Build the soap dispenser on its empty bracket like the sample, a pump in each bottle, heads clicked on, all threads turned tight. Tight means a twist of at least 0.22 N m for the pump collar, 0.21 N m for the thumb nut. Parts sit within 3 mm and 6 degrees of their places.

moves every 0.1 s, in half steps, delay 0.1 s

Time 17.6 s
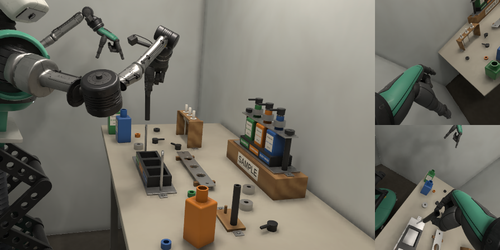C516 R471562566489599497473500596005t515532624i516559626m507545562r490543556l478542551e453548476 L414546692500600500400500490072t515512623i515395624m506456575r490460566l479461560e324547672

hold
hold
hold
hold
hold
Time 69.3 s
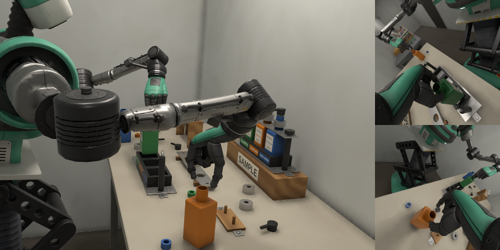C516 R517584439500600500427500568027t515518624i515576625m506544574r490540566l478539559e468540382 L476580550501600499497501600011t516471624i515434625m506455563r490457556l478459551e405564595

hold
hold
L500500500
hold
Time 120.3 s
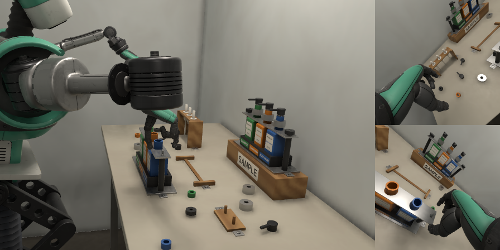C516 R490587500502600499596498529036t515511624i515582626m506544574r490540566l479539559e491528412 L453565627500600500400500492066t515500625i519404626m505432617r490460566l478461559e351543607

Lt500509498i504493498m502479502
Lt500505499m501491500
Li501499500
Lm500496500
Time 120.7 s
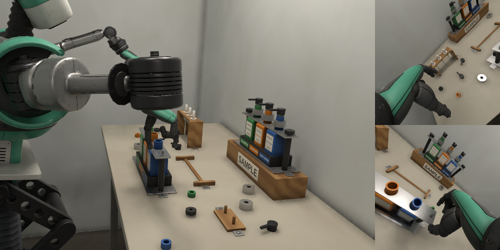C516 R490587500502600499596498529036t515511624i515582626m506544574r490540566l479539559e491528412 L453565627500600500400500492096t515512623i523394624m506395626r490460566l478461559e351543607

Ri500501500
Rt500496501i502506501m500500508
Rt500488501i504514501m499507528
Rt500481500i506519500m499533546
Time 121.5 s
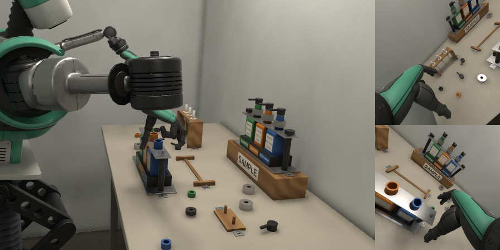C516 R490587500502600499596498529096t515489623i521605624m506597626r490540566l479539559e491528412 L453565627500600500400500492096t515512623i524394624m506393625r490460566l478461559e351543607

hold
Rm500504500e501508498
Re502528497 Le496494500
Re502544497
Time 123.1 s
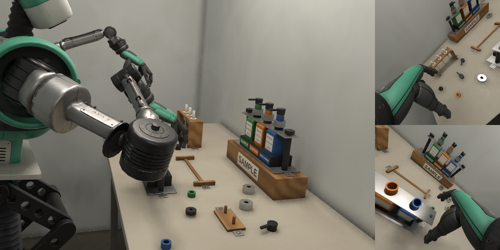C516 R490587500502600499596498529096t515488623i524606624m506606625r490540566l479539559e488560413 L453565627500600500400500492096t515512623i524394624m506393625r490460566l478461559e351542607

hold
hold
R506504490t500504501i500492501m500496500
R514512478500498500500t500510501i500487501m500490500
R527522462500494500500t500511501i500486501m500488500
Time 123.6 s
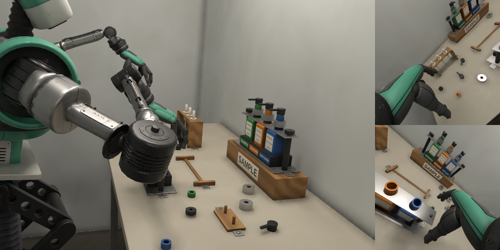C516 R491588499502600499596498529096t515490624i524601625m506604625r490540566l479539559e487560410 L453565627500600500400500492096t515512623i524394624m506393625r490460566l478461559e351542607

R540532449500488500500t500513500i500488500m500488500
R545536441500468500500t500512500i500488500m500488500
R541536441500448500500t500513500i500489500m500488500
R534534443499438502500t500513500i500495500m500488500
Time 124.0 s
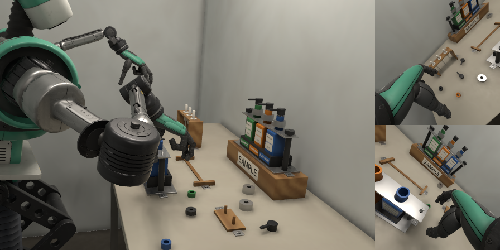C516 R498594490502600499592499540069t515504624i523586625m506590625r490540566l479539559e479554395 L453565627500600500400500492096t515512623i524394624m506393625r490460566l478461559e351542607

R532534450499434502500t500505500i500495500m500495500
R532532454501432503500t500503500i500496500m500495500
R530530457502432501500t500499500i500499500m500499500
R529530462502432501500t500504500i500499500m500497500r500500499l500500499 L500500500
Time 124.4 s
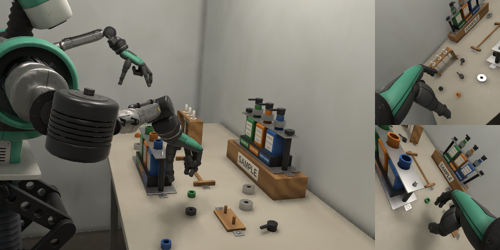C516 R505601479500600499563501577050t515514624i523578626m506580625r490540566l479539559e466539380 L453565627500600500400500492096t515512623i524394624m506393625r490460566l478461559e351542607

R527530465500434500500t500501500i500499500r500501500l500501500
R524528470500438500500t500502500
R518528476499442502500t500506499i500496499m500496499r500500499l500500499
R511524483499454502500t500501500i500499500m500499500r500499500l500499500
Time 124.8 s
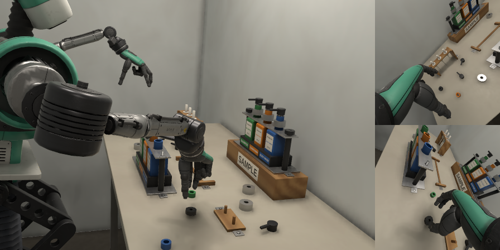C516 R511607472501600500521500598046t515516624i523577626m506577625r490541566l479539559e464538379 L453565627500600500400500492096t515512623i524394624m506393625r490460566l478461559e351542607

R505516492500470500500i500501500
R501508498501484498500r500500501
Ri500501500m500501500
hold
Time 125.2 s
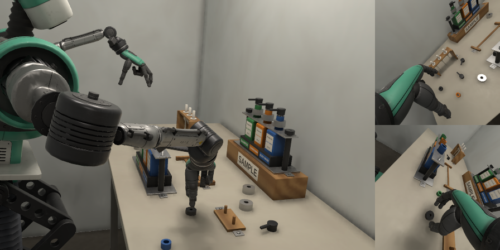C516 R512611469500600500497500600044t515517624i523577625m506576625r490540566l478539559e467542381 L453565627500600500400500492096t515512623i524394624m506393625r490460566l478461559e351542607

hold
hold
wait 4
R501518498499500502500
R501534498t500503500i500497500m500497500
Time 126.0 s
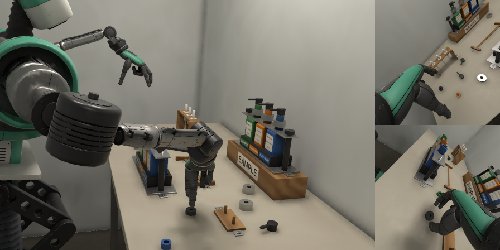C516 R512611469501600500496500600045t515517624i523577625m506577625r490540566l478538559e467542381 L453565627500600500400500492096t515512623i524394624m506393625r490460566l478461559e351542607

R500542500t500509500i500492500m500492500
R500538500t500512500i500488500m500488500
R500524500t500501500i500499500m500499500
Rt500505499i500497499m500497499r500500499l500501499
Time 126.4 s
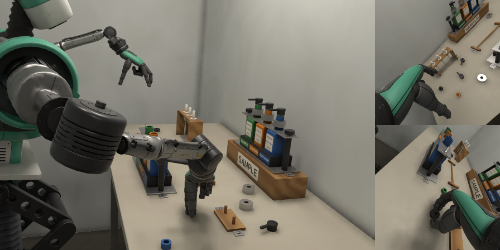C516 R513620469500600500496500600027t515526624i524568625m506568625r490540566l478538559e468545382 L453565627500600500400500492096t515512623i524394624m506393625r490460566l478461559e351542607

Rt500503500i500496500m500496500r500501500l500501500
Rt500504500i500496500m500495500r500500501
Rt500498500i500499500m500496500r500500501
Rt500504499m500500499r500500499
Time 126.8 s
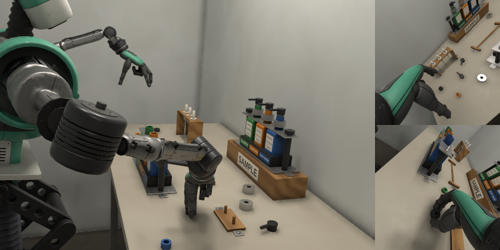C516 R513620469500600500497500600024t515527625i524566625m506566625r490540566l478539559e469545382 L453565627500600500400500492096t515512623i524394624m506393625r490460566l478461559e351542607

Rt501509498i500498499m500499499r500500497l501500498
Rt501511498i499497499m500499499
Rt500506498r500500497l501501497
Rt500506499i499495499m500496499r500500497
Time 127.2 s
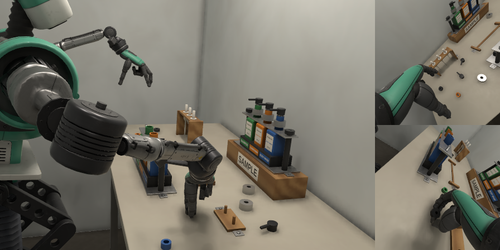C516 R513620469500600500497500600023t515529624i524567625m506567625r490540564l479540557e469545382 L453565627500600500400500492096t515512623i524394624m506393625r490460566l478461559e351542607

R500498500r500500497l500500498
R499486502500498500500r500500497l500500498
R495472504500492500500t501508498m500496499r500500497l500500498
R486450517500478500500t501509498l500501498
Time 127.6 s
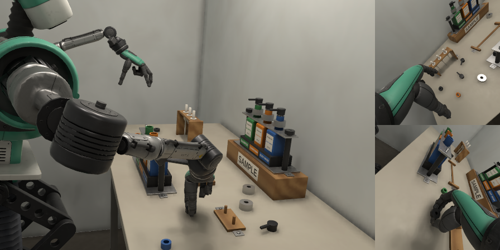C516 R512618470500600500495500600023t515528624i523566625m506566625r490540560l479540555e469545382 L453565627500600500400500492096t515512623i524394624m506393625r490460566l478461559e351542607

R478434531500466500500r500501497l500501498
R469424544500456500500t501509498i500495499l500501498
R463420554499450502500t501510497m500495498l500501498e537522535
R458420561499448502500t501511497r499501499e547524549
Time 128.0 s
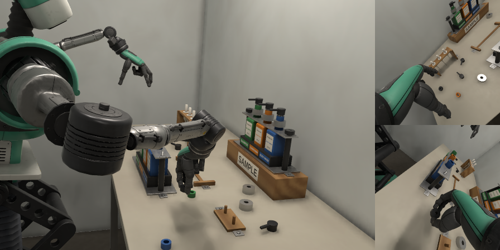C516 R507604477500600500469500595022t515528624i524566625m506566625r490541557l478541552e471546385 L453565627500600500400500492096t515512623i524394624m506393625r490460566l478461559e351542607

R457424563499446502500i499494499
R454430563499444502500r500501499
R454434563500444500500
R458446558500446500500
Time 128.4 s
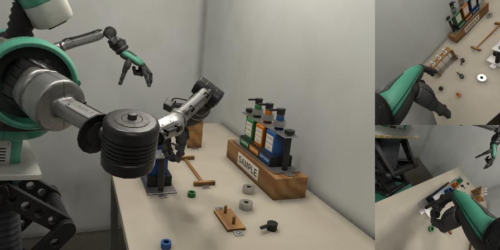C516 R498588490500600500434501575021t515529624i524566626m506565625r490542556l478542551e482552397 L453565627500600500400500492096t515512623i524394624m506393625r490460566l478461559e351542607

R462462552499450502500
R473486535501462503500
R485502519502476501500
R494506506500490500500
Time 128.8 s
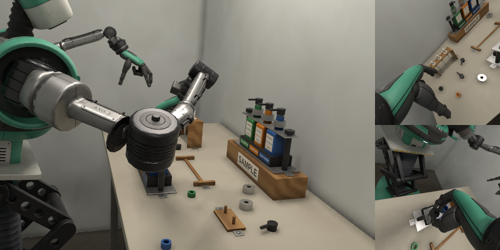C516 R490583500500600500412500548021t515529624i524567626m506564624r490542556l478542551e490556415 L453565627500600500400500493096t515512623i524394624m506393625r490460566l478461559e351542607

R499502502
hold
hold
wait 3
R501508503496500502500
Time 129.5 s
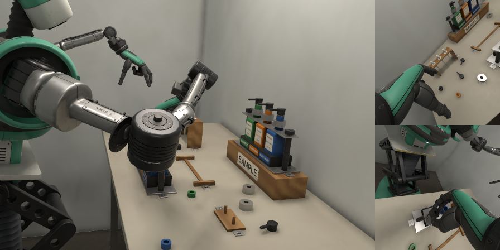C516 R490583500500600500412500547021t515529624i524567626m506564624r490542556l478542551e491556415 L453565627500600500400500492096t515512623i524394624m506393625r490460566l478461559e351542607

R503518507492500505500
R501522506
R501522503i499492498m500498500r499501500
R500520500
